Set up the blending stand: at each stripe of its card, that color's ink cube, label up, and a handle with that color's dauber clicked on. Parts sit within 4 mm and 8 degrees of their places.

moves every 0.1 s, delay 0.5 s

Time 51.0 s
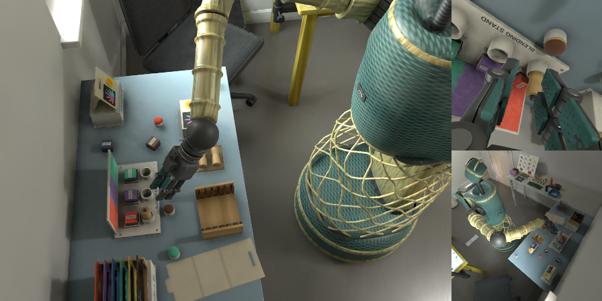C559 R452787393447580472545499411030e501701521

R507500513502515490500
R507500513501515489500
R507501514500515489500
R506500514500515489500e497508507
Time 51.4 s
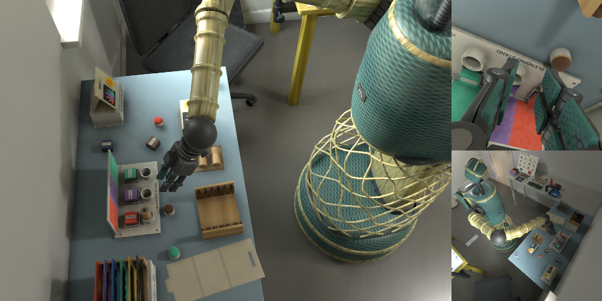C559 R455786400455589488524499403030e502699519

R507500514500515489500
R507500513499515490500
R507501513498515490500
R507500513497515490500
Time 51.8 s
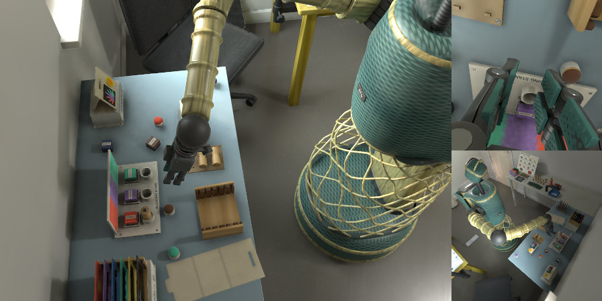C559 R459787406469595499501499400030e502700519

R506500513497514490500
R506500513496514490500
R507500513496515490500
R507500514495515491500
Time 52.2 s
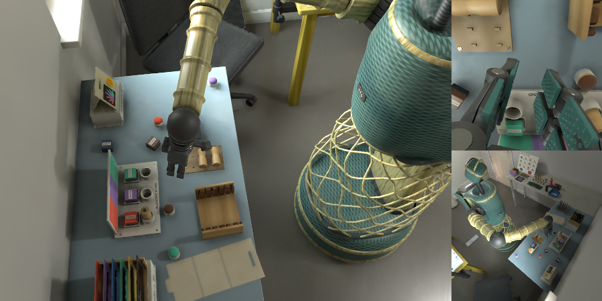C559 R462787412484599503477499403030e501703523

R507500513495515491500
R507500512494515491500
R507500512493514491500
R507500513493514492500
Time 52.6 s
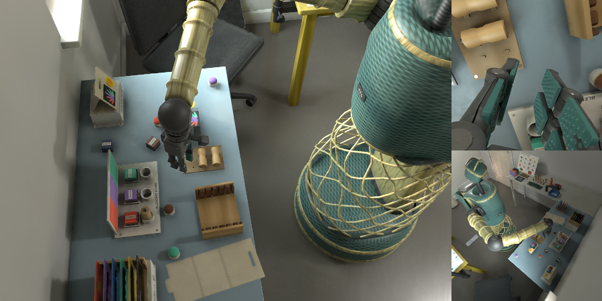C559 R465787418501600498454499411030e500707532

R506501513493515493500
R507500512492515493500
R507500512492514493500
R506500512491514493500
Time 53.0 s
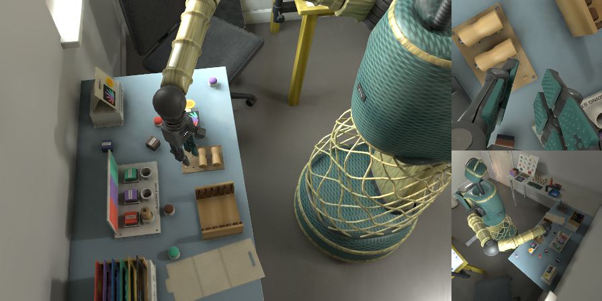C559 R468787424513598488434499424030e500711544

R506501512491515494500
R506502512491515495500
R506501512491515495500
R506501511490514496500
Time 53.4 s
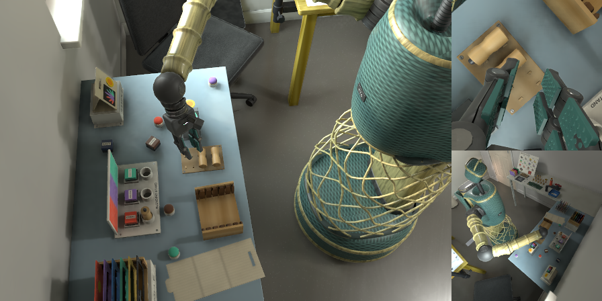C559 R471788429518595475421499439030e501714554

R506501511490514497500
R506503510491514497500
R505504508492512498500
R504504505494508499500
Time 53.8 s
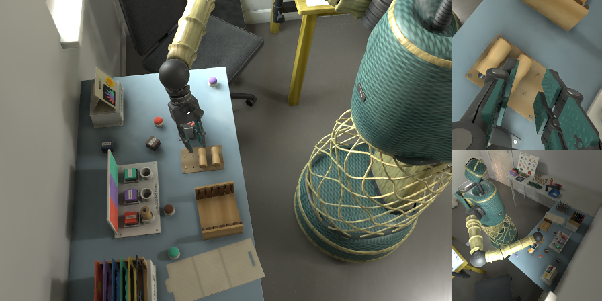C559 R474788434519589458409500459030e505718569

R503504502496505499500
hold
hold
R500499499500500500500
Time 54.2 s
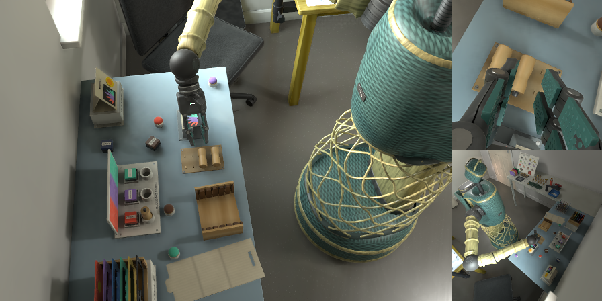C559 R476789439512581442402500480030e510722583

hold
R500500499
R500504498
R500508496
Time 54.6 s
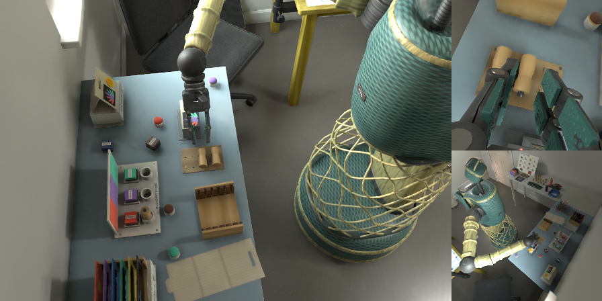C559 R477791440508577436401500488030e512724588

R501514492
R501519489
R501518490
R502514492
R502509495
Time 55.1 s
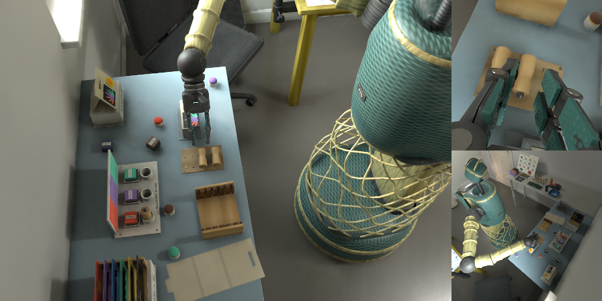C559 R477792440508577436401500488030e512724588

R501506496
R500503497
hold
R500500500
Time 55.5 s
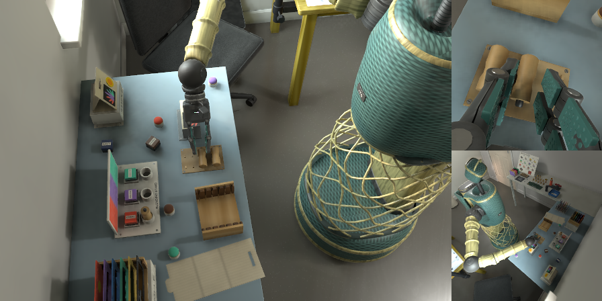C559 R478800435508577436401500488030e509728583

R500500500500500500489
hold
hold
hold
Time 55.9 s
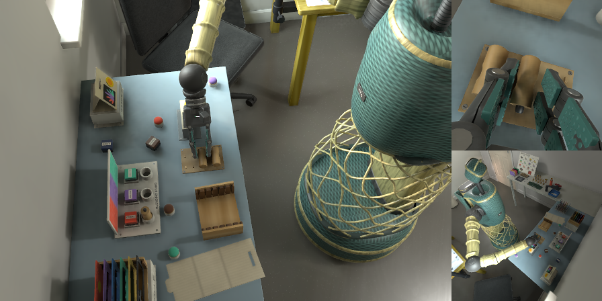C559 R478801434508577436401500488030e509728582

R501496500
R501490500500500500493
R499480499502499501504
R496469498505497501500
R494467495509494501500
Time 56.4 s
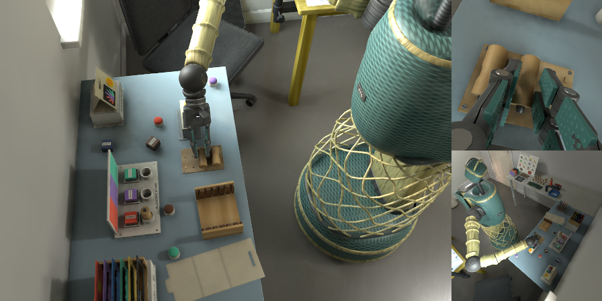C559 R478801434508577436401500488024e509728582

R491476494512491502500
R489487493514489503500
R488493493515489504500
R488496493515489505500
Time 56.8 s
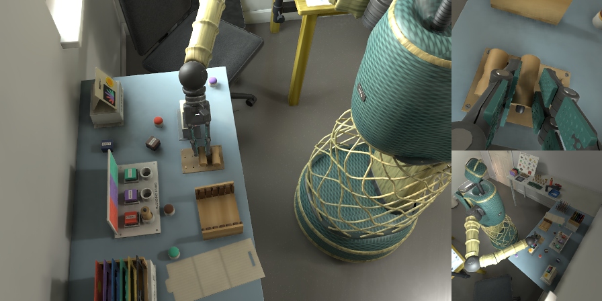C559 R477795434508578438401500487024e509723581

R488498493515489506500
R489500493514489507500
R488501493514489507500
R488501493514489507500
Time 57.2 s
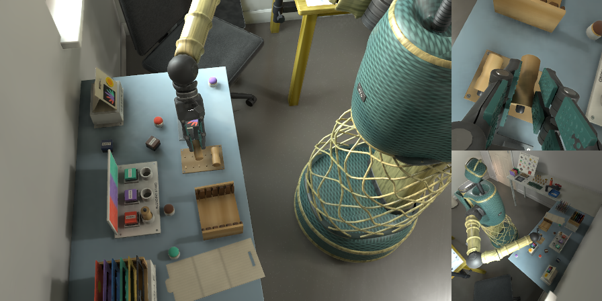C559 R473786432513588454404500473024e505714567

R488501493514489508500
R488500493513489509500
R488500493512489509500
R487501493512489510500
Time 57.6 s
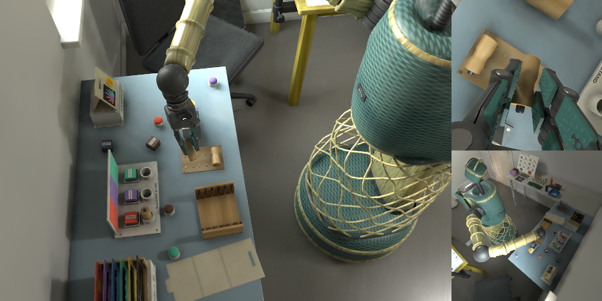C559 R468785429511596474409500460024e503708555

R487501493512489510500
R488501493511489511500
R488501493511489511500
R488500493510489511500
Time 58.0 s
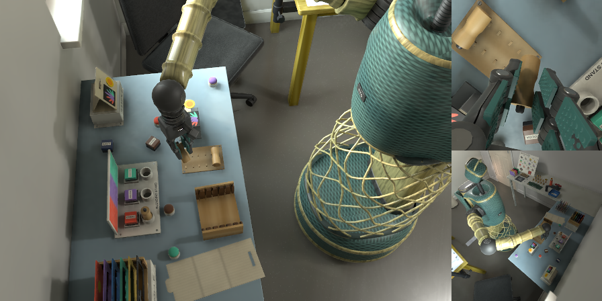C559 R463785426503600495417500445024e502702539

R487500493510489512500
R487501493509489513500
R488501493509489513500
R488500492508489513500
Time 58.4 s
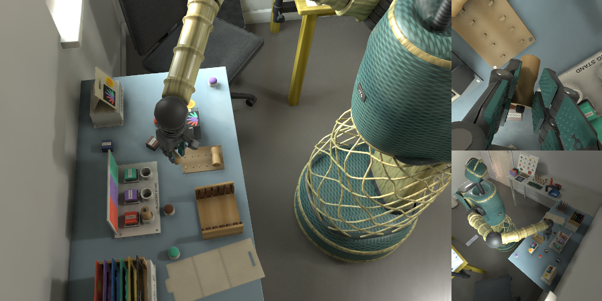C559 R456786423486598514429500430024e503696522

R487501492507489513500
R487501493507489514500
R488501493507489514500
R489502492506489513500
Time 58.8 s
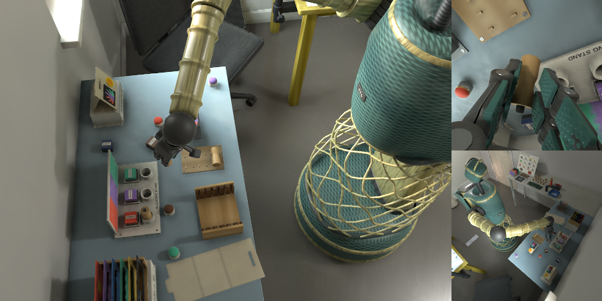C559 R451786420466591525441500419024e505691512

R489503492505490513500
R491503495503492511500
R495503496502495507500
R498502498501497503500
